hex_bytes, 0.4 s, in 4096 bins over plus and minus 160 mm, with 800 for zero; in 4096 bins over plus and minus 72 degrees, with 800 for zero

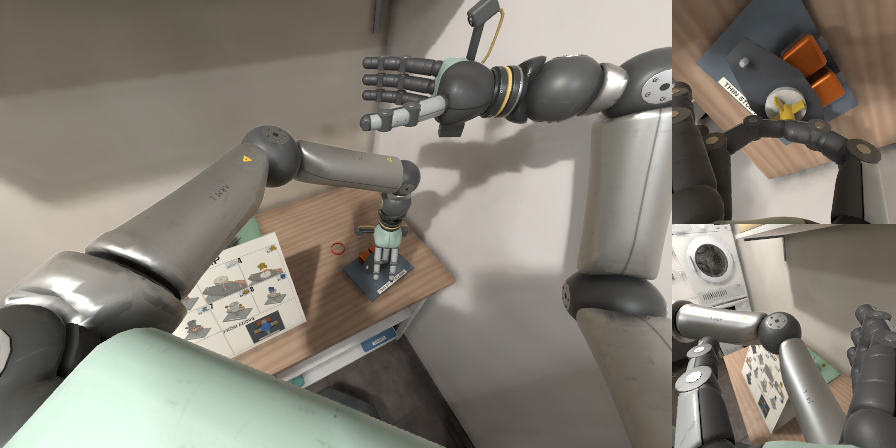R 51 135 349, -99 7 9, 9 2 100, 126, tips 0 -75 145, 23 74 147, 0 74 147, -23 74 147. L 148 638 428, 1 100 1, 8 -1 100, 0, tips 0 8 125, 23 -89 140, 0 -4 126, -23 -84 142. Base. Camera 739, 0 76 66, 100 0 0

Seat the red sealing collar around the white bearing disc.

7FC80C7FD80080080000080080080080080080080080080080080080080980A775800800800FFF8008EC89A8007C47D68006C58ED80079F7C7800800800
